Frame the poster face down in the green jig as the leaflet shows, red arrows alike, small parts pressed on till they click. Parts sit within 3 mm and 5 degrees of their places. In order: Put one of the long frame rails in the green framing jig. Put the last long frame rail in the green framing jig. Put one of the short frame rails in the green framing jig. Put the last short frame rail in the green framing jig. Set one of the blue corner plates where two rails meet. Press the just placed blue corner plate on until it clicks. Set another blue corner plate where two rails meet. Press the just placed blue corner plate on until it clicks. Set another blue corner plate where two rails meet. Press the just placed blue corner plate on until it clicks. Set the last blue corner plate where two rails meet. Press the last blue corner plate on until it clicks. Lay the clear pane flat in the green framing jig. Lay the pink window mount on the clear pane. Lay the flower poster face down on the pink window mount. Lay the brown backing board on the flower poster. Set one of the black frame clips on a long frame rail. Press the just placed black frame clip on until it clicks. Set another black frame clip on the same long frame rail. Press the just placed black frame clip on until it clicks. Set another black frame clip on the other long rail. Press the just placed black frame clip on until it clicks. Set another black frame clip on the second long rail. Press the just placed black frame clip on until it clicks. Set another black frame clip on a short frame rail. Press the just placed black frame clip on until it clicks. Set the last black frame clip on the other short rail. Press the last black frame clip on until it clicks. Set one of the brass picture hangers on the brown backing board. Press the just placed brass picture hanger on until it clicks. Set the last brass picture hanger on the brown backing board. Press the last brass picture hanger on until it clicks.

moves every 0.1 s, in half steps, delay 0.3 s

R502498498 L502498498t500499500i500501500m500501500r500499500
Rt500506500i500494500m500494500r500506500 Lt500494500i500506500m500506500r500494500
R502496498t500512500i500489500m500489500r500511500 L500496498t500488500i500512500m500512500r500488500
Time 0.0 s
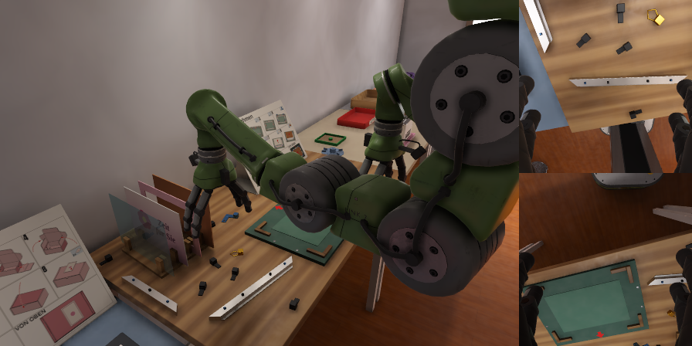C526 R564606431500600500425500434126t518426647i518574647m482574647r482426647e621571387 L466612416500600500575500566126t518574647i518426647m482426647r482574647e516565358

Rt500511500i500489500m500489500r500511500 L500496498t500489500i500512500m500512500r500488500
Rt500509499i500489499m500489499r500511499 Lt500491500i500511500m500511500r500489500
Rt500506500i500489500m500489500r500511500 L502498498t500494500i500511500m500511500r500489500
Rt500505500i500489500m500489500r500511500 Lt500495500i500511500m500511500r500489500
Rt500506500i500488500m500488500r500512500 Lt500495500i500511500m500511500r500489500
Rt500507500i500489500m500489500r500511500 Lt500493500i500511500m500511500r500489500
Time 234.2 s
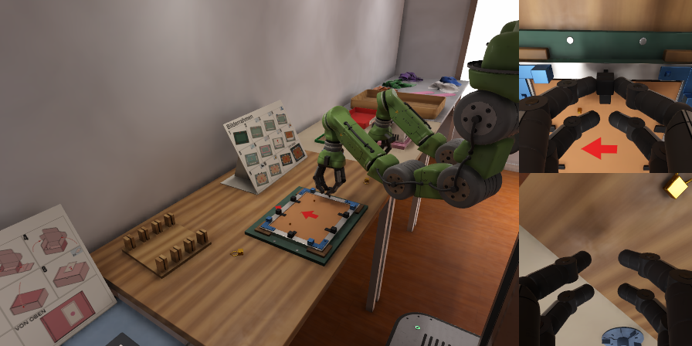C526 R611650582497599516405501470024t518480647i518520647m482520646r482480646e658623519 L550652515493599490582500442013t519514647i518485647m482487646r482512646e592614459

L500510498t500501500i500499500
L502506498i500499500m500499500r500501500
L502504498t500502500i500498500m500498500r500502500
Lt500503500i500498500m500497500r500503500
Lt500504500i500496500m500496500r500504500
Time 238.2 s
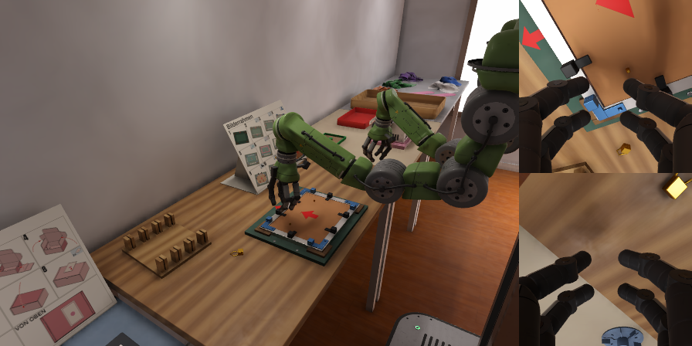C526 R611650582496599516405501470024t518480647i518520647m482520646r482480646e658623519 L505645480491600496546500411031t518524647i518477647m482477647r482523647e575608447

L414516422499528504500
L420518425500526502500
L426520434500524502500
L446520452499518504500
L470516472499510504500
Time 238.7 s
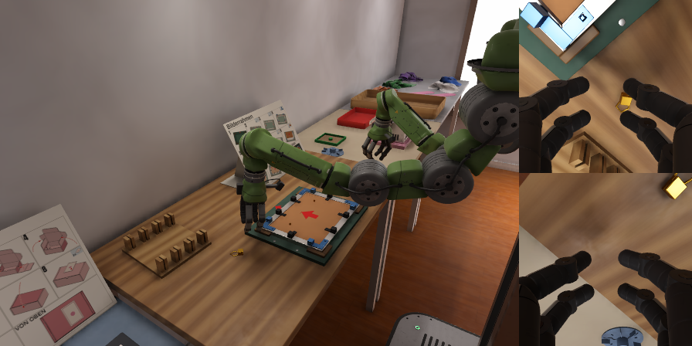C526 R611650582497599516405501470024t518480647i518520647m482520646r482480646e658623519 L480649459490599498520500402031t518524647i518477647m482477647r482523647e560605439

L490510488500504502500
L498502498
hold
hold
hold
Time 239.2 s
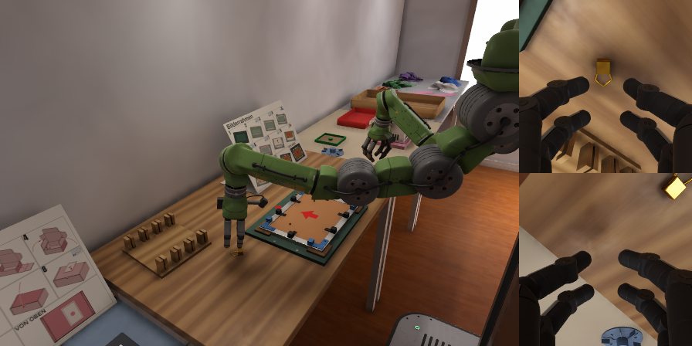C526 R611650581497599516405502470024t518480647i518520647m482520646r482480646e658623519 L470653449489599499509500400031t518524647i518477647m482477647r482523647e552601435

hold
hold
L504498503
hold
L504498501
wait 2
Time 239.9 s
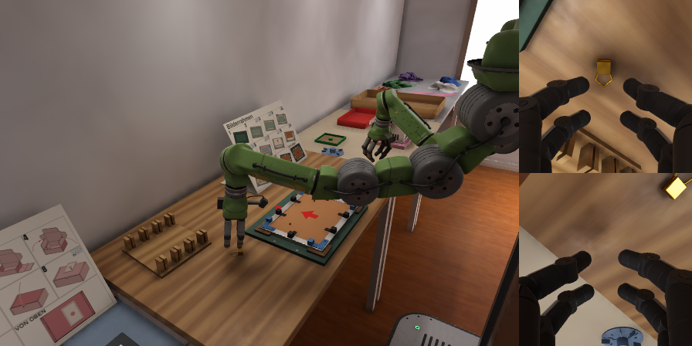C526 R611650581497599516405502470024t518480647i518520647m482520646r482480646e658623519 L470653450489599499509500400031t518524647i518477647m482477647r482523647e552601435

L502514500e498518500
L502530500500498502500e500526500
L502536500e504518501
L500532500t500497500i500503500m500504500r500496500
L504528501t500494500i500505500m500506500r500494500
L504520501
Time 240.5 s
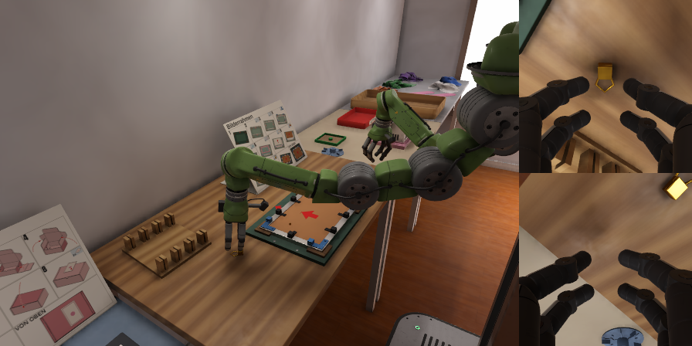C526 R611650581497599516405502470024t518480647i518520647m482520646r482480646e657624519 L470657450489599499509500400031t518524647i518477647m482477647r482523647e552605435

L502510500t500494500i500505500m500506500r500494500
L502504498t500495500i500505500r500495500
Lt500498500i500502500m500501500r500498500
Lt500493497i500509497m500510496r500490496
Lt500488495i500517493m500518492r500482492
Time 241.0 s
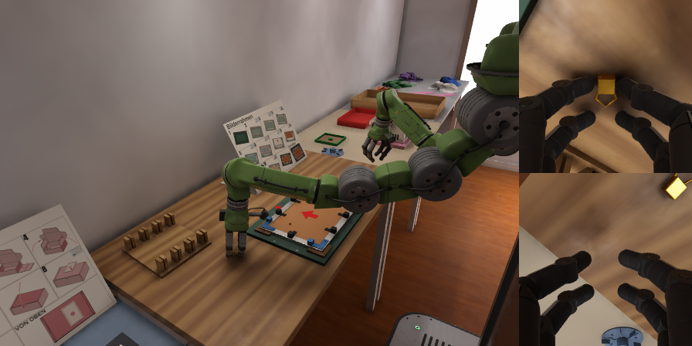C526 R611650581497599516405502470024t518480647i518520647m482520646r482480646e657624519 L470664450488599499510500400020t518517647i518482647m482483647r482517647e553607435

Lt500486494i500520491m500521491r500480491
Li500519492m500514494
Lt500489495i500517493m500510496r500490496
L502496500t500491496i500513495m500506497r500493497
L502484500t500493497i500511496m500504498r500495498
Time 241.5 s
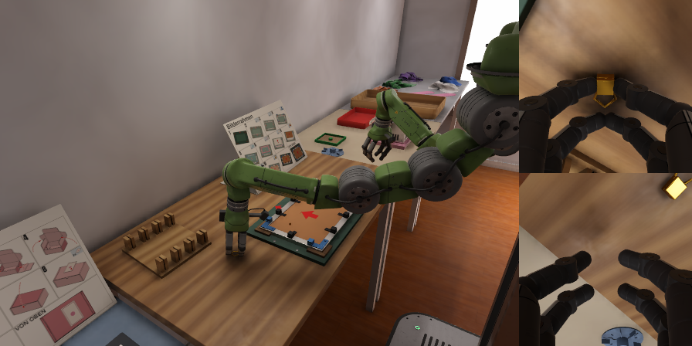C526 R611650581497599516405502470024t518480647i518520647m482520646r482480646e657624519 L470664450488599499510500400011t518513646i518486646m482494643r482506643e553607435

L502466500t500494498i500509497m500503499r500497499
L508444501500502500500m500502499r500498499
L515430507500506502500t500494498i500508497
L534432524500516502500t500495498i500507497m500502499r500499499
L558444541500528500500i500506498m500501500r500499500
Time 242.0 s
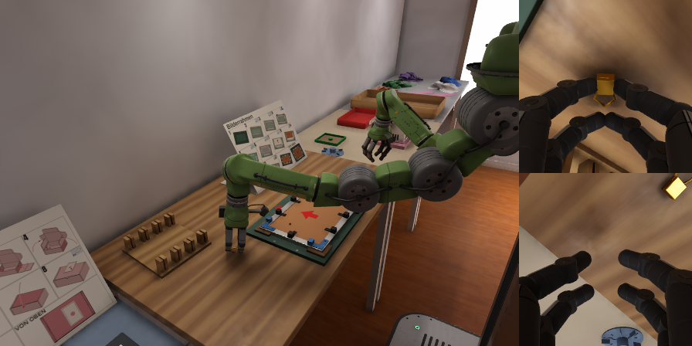C526 R611650581497599516405502470024t518480647i518520647m482520646r482480646e657624519 L470659450488599499509500400012t518513646i518486646m482494644r482506644e553606435

L581462559500540500500t500496498i500505498m500500501r500500501
L597480570500548500500i500506498
L604496575500552502500t500496499r500499500
L603508573500552502500i500506498r500500499
L594520567500548500500i500505498m500500499
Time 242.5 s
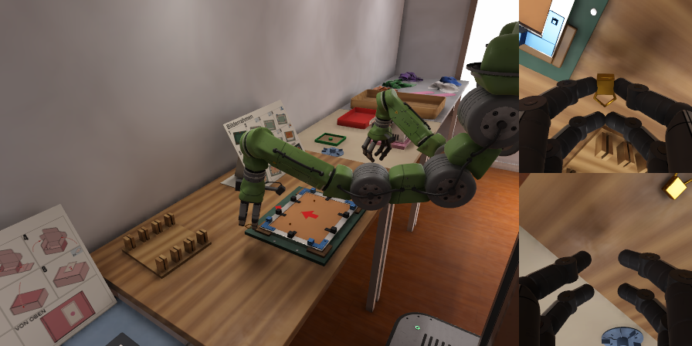C526 R611650581497599516405502470024t518480647i518520647m482520646r482480646e657624519 L484645461486599502485500401012t518514646i518485646m482493645r482508645e561606437

L578526554502540498500t500497499i500504499m500499500r500501500
L551526535502526498500t500498499i500503499m500498500r500502501
L525522517500514498500i500502499m500497501r500503501e514508498
L511512506e504500499
Li500503499m500499500r500501500e500498500
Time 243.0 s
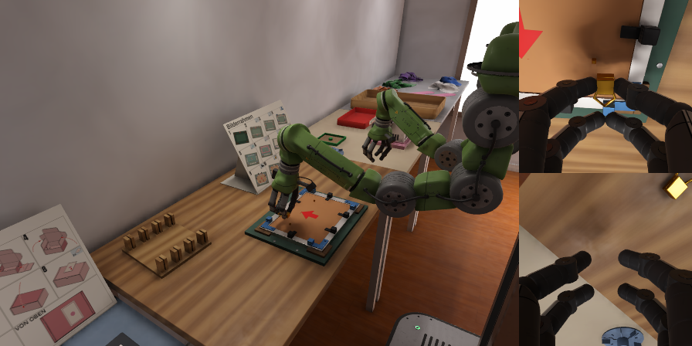C526 R611650582497599516405502470024t518480647i518520647m482520646r482480646e657624520 L508649478486599509446500416013t518514647i518485646m482492645r482508644e579614440

Lt500495499i500508498m500504499r500496499
Lt500493497i500511496m500507497r500492497
Lt500492497i500512496m500508497r500492497
Lt500494498i500508497m500503499r500497499
L500500498t500496499i500506498m500501500r500499500
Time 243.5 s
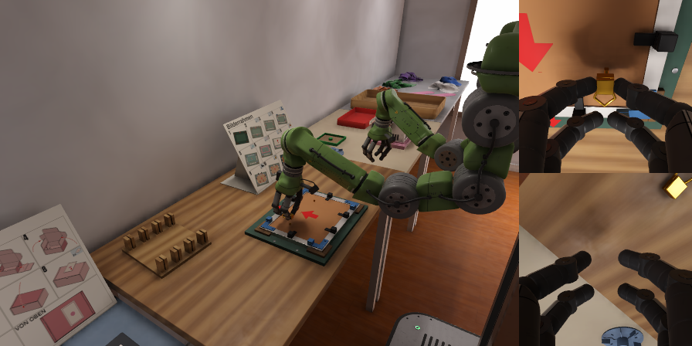C526 R611650582497599516405502470024t518480647i518520647m482520646r482480646e657624519 L510651480487599509443500418012t518513647i518485646m482492645r482509645e582615440

Lt500497499i500504499m500499501r500502501
Lt500498499i500503499m500498501r500502501
L500498498m500497501r500503501
Lt500498499i500502499
Lt500499499m500497500r500503500
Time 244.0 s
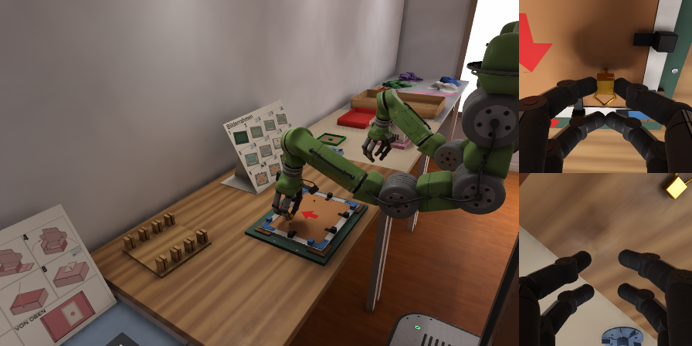C526 R611650582497599516405502470024t518480647i518520647m482520646r482480646e657624519 L509652480488599509443500418012t518514647i518485646m482493645r482508645e582615440

L502504498501500504500i500501500r500502501
L502512498505500509500i500502499m500499500
L505518497505498509500t500495499i500507498m500504499r500496499
L503516496503498505500t500492497i500512495m500509496r500490495
L502514498t500496498i500506498m500504498r500496498
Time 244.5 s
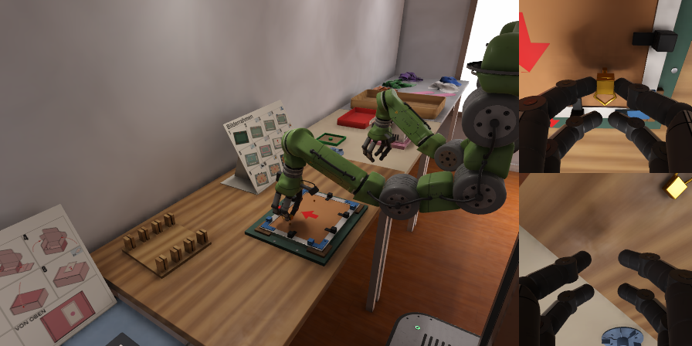C526 R611650582497599516405502470024t518480647i518520647m482520646r482480646e657624519 L509652480485598510443499418014t518514646i518484647m482489645r482511646e582616439

L500512500t500501500i500499500m500497501r500504501
L500508500t500502500i500498500m500495501r500506502
L502504498t500502500i500497500m500494501r500506502
Lt500503500i500497500m500495501r500505501
Lt500503500i500496501m500495501r500505501
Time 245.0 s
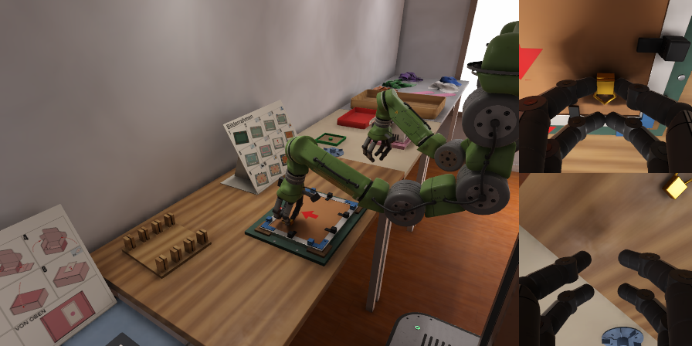C526 R611650582497599516405502470024t518480647i518520647m482520646r482480646e657624519 L509657479482598511443499418014t518514646i518485646m482492644r482509645e585620438

Lt500504500i500497500m500494501r500506500
Lm500494501r500505500
Lr500504500
L502492500
L503480505
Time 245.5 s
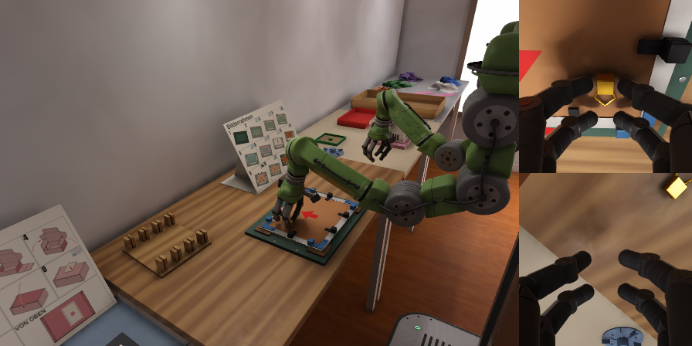C526 R611650582497599516405502470024t518480647i518520647m482520646r482480646e657624519 L509657479482598511443499418023t518519646i518480647m482484646r482517646e585620438

L510476514m500499500
L520484526
L519496522
L508502510
L500512498
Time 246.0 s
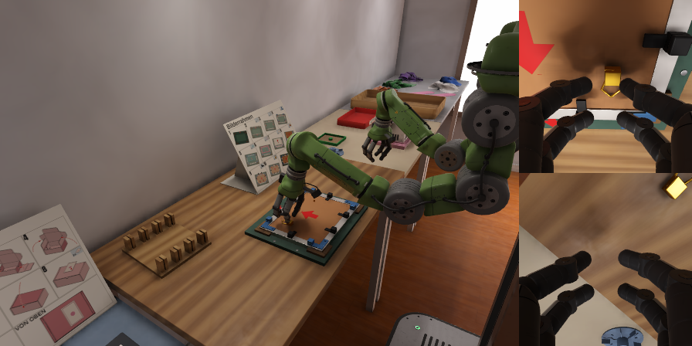C526 R611650582497599516405502470024t518480647i518520647m482520646r482480646e657624519 L511654482482598511443499418024t518520646i518480646m482481646r482520646e585619439

L497522493
L499532494t500501501
L499542494
L501542494t501505503
L503542496t501508505
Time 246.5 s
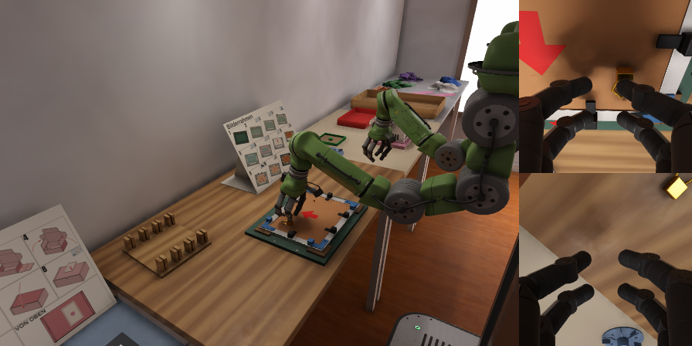C526 R611650581496599516405501470024t518480647i518520647m482520646r482480646e657624519 L512655483481598511443499418021t518517644i518480646m482480646r482520646e586619439

L502540498503500494500t501510506
L504540499t501512507
Lt501513508
Rt500497500i500503500m500503500r500497500 L504528499502500498500t500515508
L502504498500500500500t500516508
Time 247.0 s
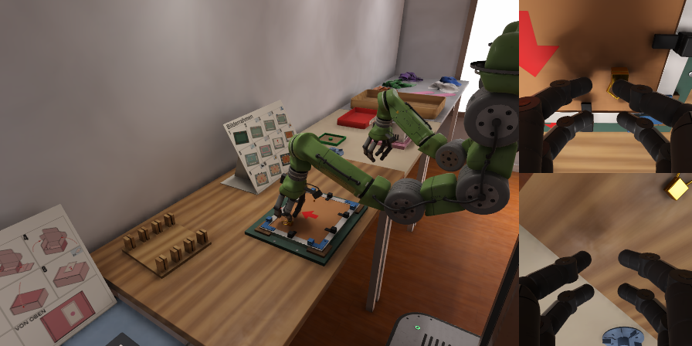C526 R611650581496599516405501470024t518480647i518520647m482520646r482480646e657624520 L511655483481598510443498418017t519513642i518480646m482480646r482520646e585620439

R494500497500492500500 L499492494t500517507
R494496491500480500500 L494488489502498500500t501516505
R493492483500462500500 L493480470501494496500
R492490474500440500500 L492466444498488489500t500494497
R489490470498422500500 L490468419493482483500t499490496
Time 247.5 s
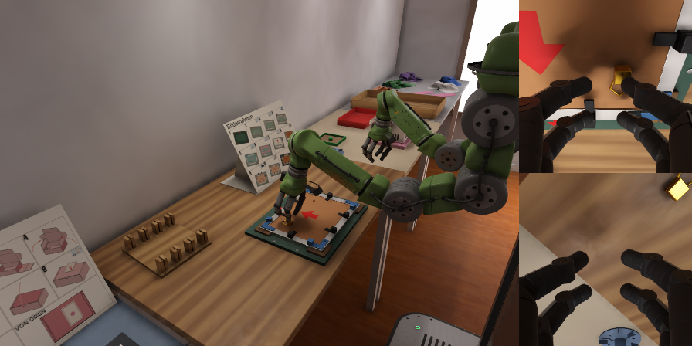C526 R611651582496599516406501466030t518477647i518523647m482522647r482478646e658624519 L511654483482598509443497418031t518526650i518480646m482480646r482520646e585619440

R485492469498416500500 L484482404492476478500t499490496
R481494468498414500500 L483496412491478480500
R481498468498412498500 L485502434493484484500
R483498469498412498500 L492502462495490491500
R483500469498410500500 L499500484
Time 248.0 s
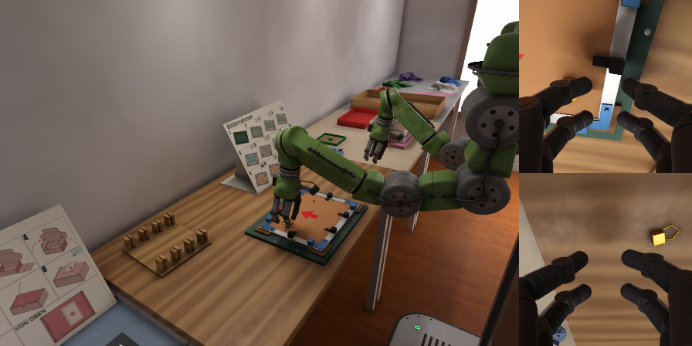C526 R607648574488599509446501416030t518477647i518523647m482523647r482477646e659621517 L508648464494600503457500410026t518521647i518480646m482480646r482520646e580612436

R483500469500410500500
R483502469500412500500
R483504469500412500500
R483506469500412498500
R483508469500416498500
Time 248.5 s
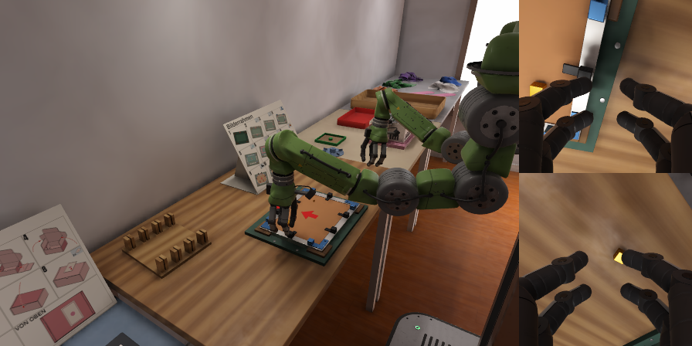C526 R601648565487599497527500404030t518477647i518523647m482523647r482477646e659615516 L507649457500600500462500407025t518520647i518480646m482480646r482520646e577609434

R483510471500424500500
R488512478500440500500
R494512487500462500500
R499510494500482502500
R500504498
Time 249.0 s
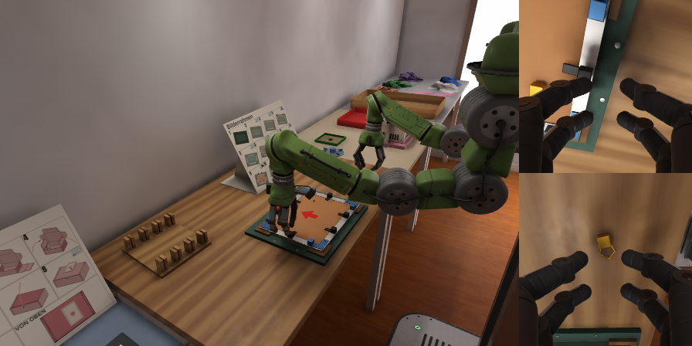C526 R596651557495599489586499450030t518477647i518523647m482523647r482477646e657609515 L506649457500600500462500407025t518520647i518480646m482480646r482520646e577609434

hold
R502498498500500500500
hold
hold
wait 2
R504500503
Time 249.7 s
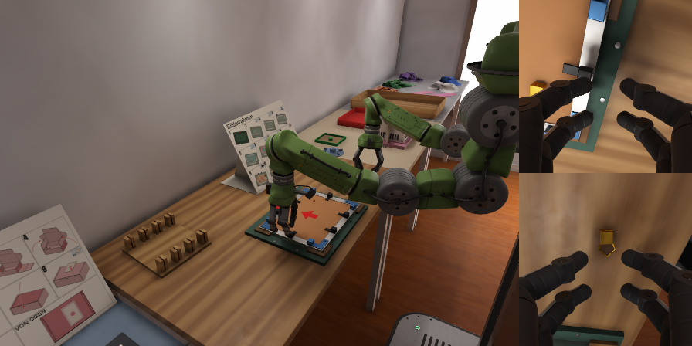C526 R596653555496599489592499461030t518477647i518523647m482523647r482477646e657608515 L507649457500600500462500407025t518520647i518480646m482480646r482520646e577609434

hold
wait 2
R504516499502498500500
R506534499
R506540499500498500500
R504536501500498500500t500503500i500496500m500497500r500502500
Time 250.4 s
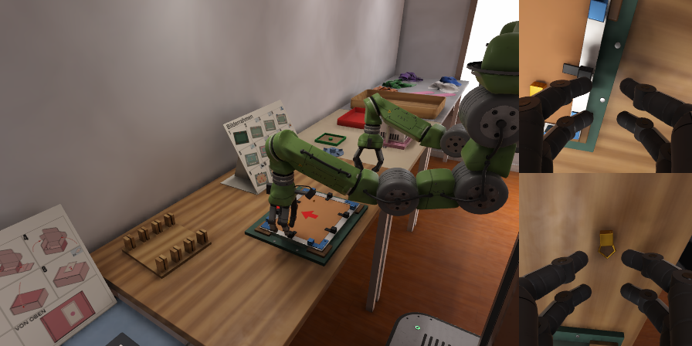C526 R596653556496599489592499461030t518477647i518523647m482523647r482477646e657608515 L507649457500600500462500407025t518520647i518480646m482480646r482520646e577609434

R502530498t500505500i500494500m500495500r500505500
R502522498t500505500
R502512500t500505500i500494500m500495500r500505500
R502504500t500505500i500495500m500495500r500505500
Rt500501500i500498499m500499500r500501500
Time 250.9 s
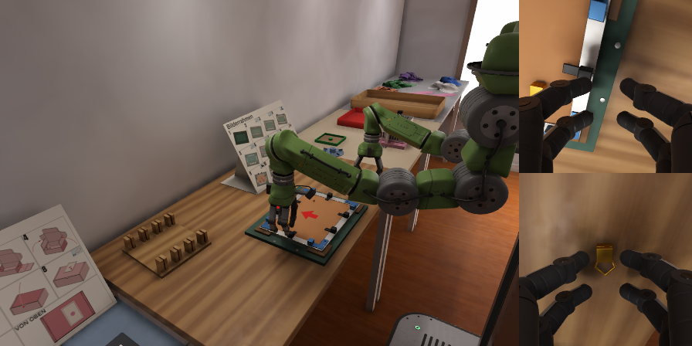C526 R597662556496599489593499463025t518479647i518520647m482521647r482479646e658614514 L507649457500600500462500407025t518520647i518480646m482480646r482520646e577609434

Rt500507498i500490496m500491497r500509497
Rt500514494i500479490m500480491r500520491
Rt500522489i500470483m500470484r500529484
Ri500471484m500477487r500523487
Rt500519491i500474487m500483491r500517491
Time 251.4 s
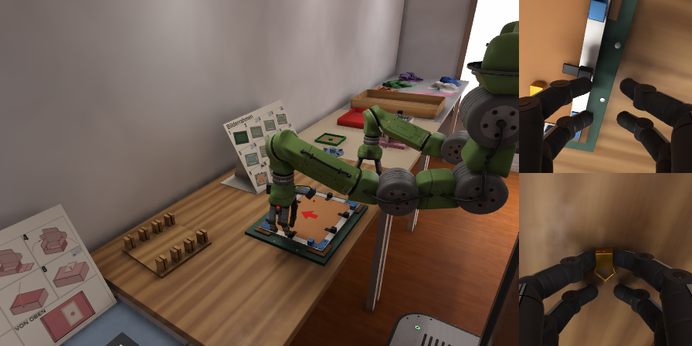C526 R597664556496599489593499463014t518484647i518514646m482515646r482485646e658615514 L507649457500600500462500407025t518520647i518480646m482480646r482520646e577609434

R502498498t500517492i500476489m500486493r500514493
R502486498t500516493r500514494
R500468498i500477490m500487494r500513494
R499448496500502500500t500515493i500478490m500488494r500512494
R491432492500508500500t500514494i500479491m500489495r500511495
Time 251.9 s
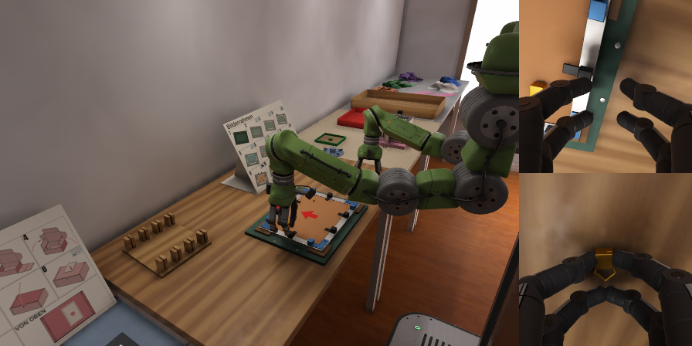C526 R597664556496599489593500463010t518486646i518512646m482505642r482494642e658614514 L507649457500600500462500407025t518520647i518480646m482480646r482520646e577609434

R471430479500526502500t500513495i500481492m500491496r500509496
R448440462500546502500t500512495i500482492m500492496r500508496
R424456448498564500500i500483493m500493497r500507497
R408472437498578502500t500510496i500485494m500494498r500506498
R398482431498584502500i500487494m500496498r500504498e443510498
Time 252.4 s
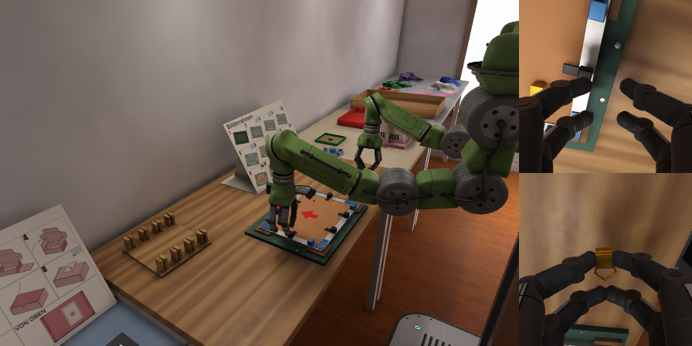C526 R594650554494599490589500454010t518486646i518512646m482506643r482494643e656608515 L507649457500600500462500407025t518520647i518480646m482480646r482520646e577609434

R399488429497586504500t500509497i500488495r500504499e441498490
R399496429497588504500t500508497i500489496m500497499r500503499e437502487 Le500492500
R399502429499588504500m500498499r500502499 L504498499
R397510429499586504500t500507498i500491497m500499500r500501500
R398518431499584504500t500506498i500492497m500499500r500499500
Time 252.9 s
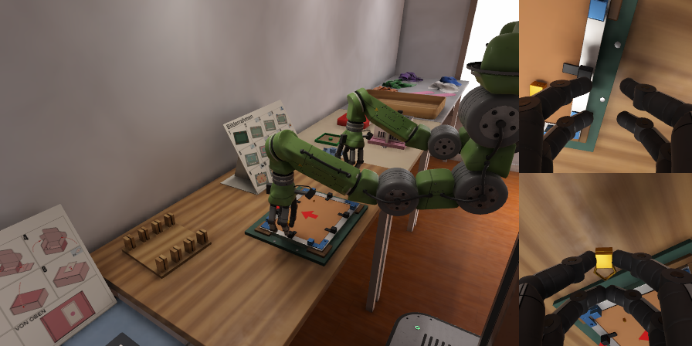C526 R568643537488599495537500407011t518486646i518513646m482506643r482494643e642609514 L506649457500600500462500407025t518520647i518480646m482480646r482520646e577609434

R411526440499576504500t500505498m500501500
R427530451501562504500t500504498i500494498m500502501r500498501
R455528470501540504500i500495498m500503501r500497501
R480520486499520504500r500498501
R497512495499508504500t500506498i500492497m500499499r500501499
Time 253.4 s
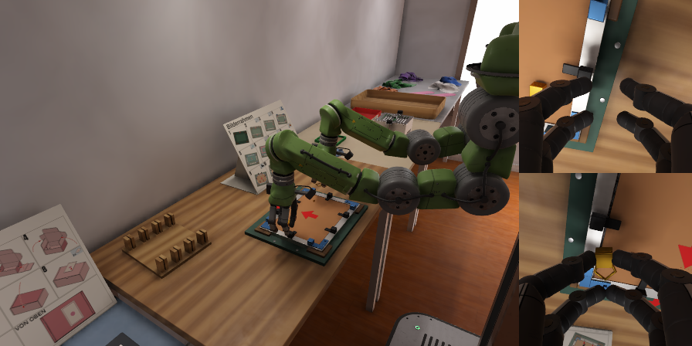C526 R541646519487599506460500408011t518485647i518513647m482507644r482492644e621611508 L506649457500600500462500407025t518520647i518480646m482480646r482520646e577608434

Rt500508497i500489496m500495498r500505498
Rt500509497i500486495m500493497r500507497
R502498502t500510496i500486494m500494497r500507497
Rt500509497i500487495m500496498r500504498
Rt500508497i500489496m500498499r500502499
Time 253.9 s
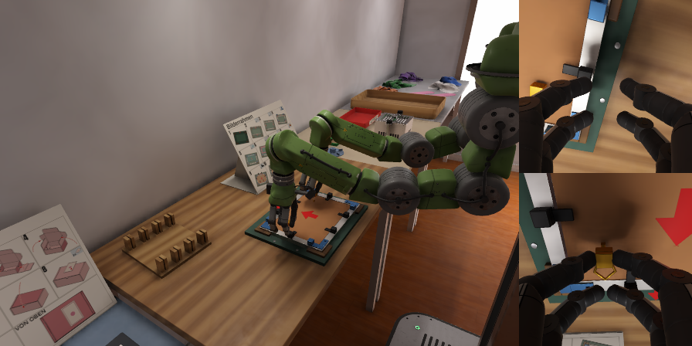C526 R534651514487599509442500418012t518486646i518513647m482508644r482492644e616611505 L507649457500600500462500407025t518520647i518480646m482480646r482520646e577608434

Rt500507497i500490496m500499500r500501500
R504498503t500506498i500491497m500500501r500501500
Ri500492497r500500501
Rt500505498m500501500r500499500
Rt500504498i500494497m500501500r500498500
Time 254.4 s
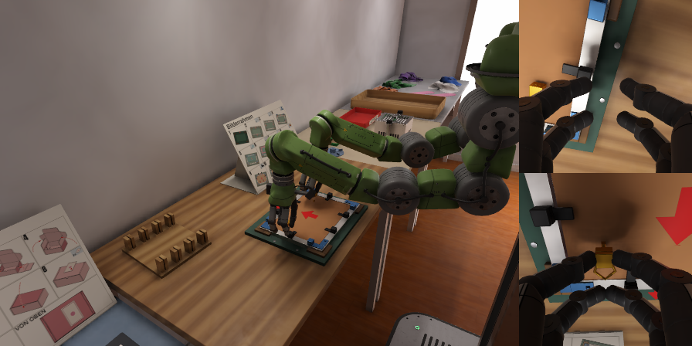C526 R534651514487599509443500418011t518486647i518513647m482507644r482493644e616611505 L507649457500600500462500407025t518520647i518480646m482480646r482520646e577608434

Rt500504499i500495499m500503501r500497501
R502504500t500503499i500496499m500503501
R502514500t500507498i500491497m500498499r500502499
R502520498502500500500t500507497i500489495m500496498r500505498
R504518499i500490496r500504499
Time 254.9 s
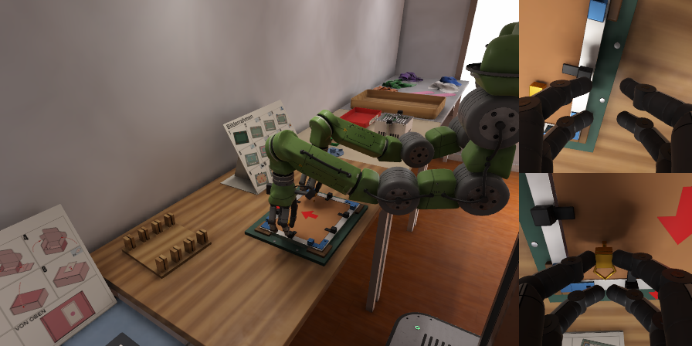C526 R534651514487599509443500418012t518485647i518513647m482509645r482491645e616611505 L507649457500600500462500407025t518520647i518480646m482480646r482520646e577608434

R504514501t500503499i500495498m500499500r500501500
R504510501t500500501i500501500m500502501r500497501
R502506500t500499500i500502500m500503501r500496501
R502504500t500498500m500504501r500496501
Rt500498499i500502500m500504500r500496500
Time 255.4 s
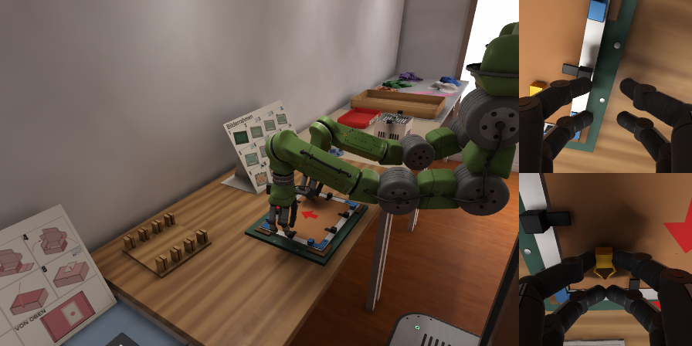C526 R534656514487599510443500418012t518485647i518513647m482507644r482493644e617613505 L507649457500600500462500407025t518520647i518480646m482480646r482520646e577608434

Rt500497499i500503500m500504500r500496500
Rt500497500i500505500m500507501r500494501
Rm500507501r500494501
Rm500506502r500494502
R502492498r500496501
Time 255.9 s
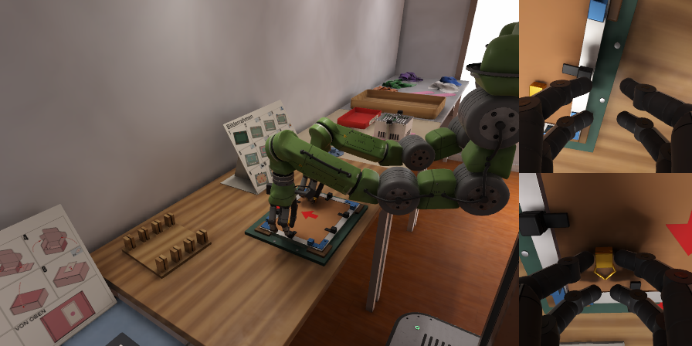C526 R534657514487599510443500418019t518482646i518517647m482512645r482487645e617614505 L507649457500600500462500407025t518520647i518480646m482480646r482520646e577608434

R501480496m500502501
R494476489500500502500
R485486479m500501500
R487496479
R494500491
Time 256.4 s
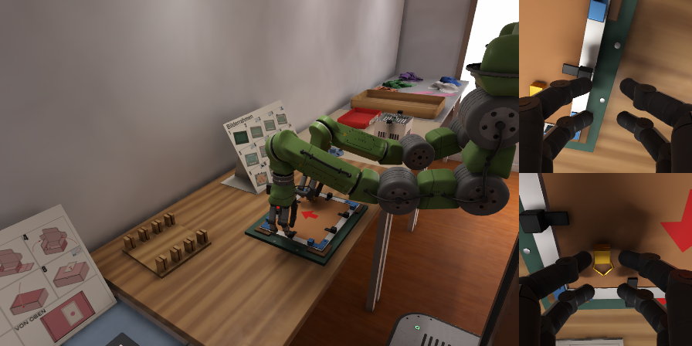C526 R533655514486599510443500418024t518480647i518520647m482519647r482481646e617613505 L507649457500600500462500407025t518520647i518480646m482480646r482520646e577608434

R504512503
R509524508
R511534508
R511542506t500497501
R508544503t500494503
